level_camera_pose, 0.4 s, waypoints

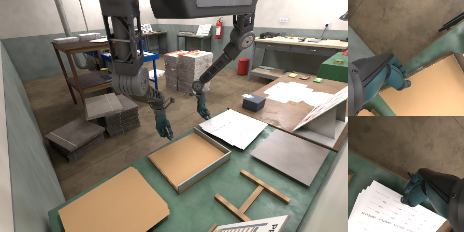R 198 608 974, 52 57 -64, -28 82 50, 5, tips 15 32 124, 15 61 125, 7 44 74, -10 41 66. L -41 592 766, 48 56 -68, 39 -82 -41, 4, tips 15 -33 124, 15 -62 126, 6 -44 74, -10 -40 66. Base. Camera 1465, -2 51 86, 100 4 0
R549652493552557436472582550005t500500500i500500500m500500500r500500500 L490648442548556432539418459004t500500500i500500500m500500500r500500500 B500500500

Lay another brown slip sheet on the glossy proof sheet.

R561652501551556435473582551005 L487648445548556432539418459004i500501500r500500501
